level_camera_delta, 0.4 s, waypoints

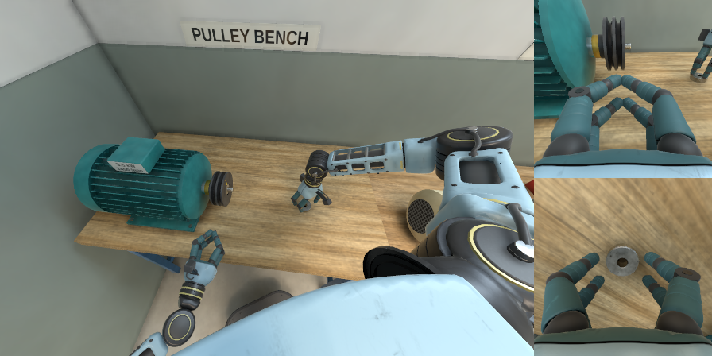R 155 621 364, 0 100 0, -83 0 -55, 58, tips 18 -38 131, 19 36 131, -19 37 132, -19 -36 131. L -169 558 199, 16 10 98, 99 1 -16, 0, tips 18 4 130, 19 -9 131, -19 -7 131, -19 6 130. Base. Head -22 52. Camera 1484, 0 79 62, 100 0 0

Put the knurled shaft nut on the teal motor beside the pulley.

R501525501500501499485t500503500i500500500m500499500r500500500 L500500500500500500501t500499500i500504498m500504499r500497499 B500500500
